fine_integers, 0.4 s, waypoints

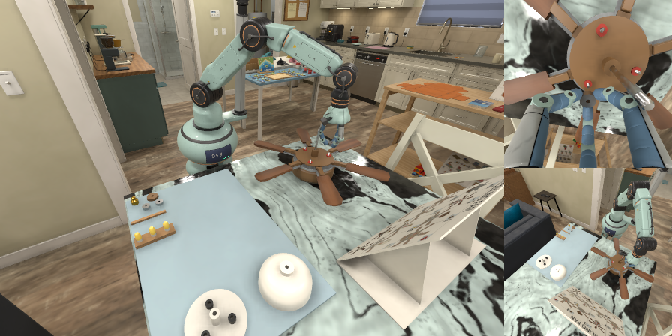R 507 306 146, 1 0 -100, -96 29 0, 20, tips 0 -18 146, 16 9 147, -16 9 146. Base. Camera 1032 -369 574, -71 42 -57, 51 86 0
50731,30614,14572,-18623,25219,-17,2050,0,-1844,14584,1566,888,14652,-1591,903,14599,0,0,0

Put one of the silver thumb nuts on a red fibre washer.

50726,30560,13891,-18598,25218,-20,576,0,-1171,14289,556,310,14140,-592,452,14167,1,-7,0
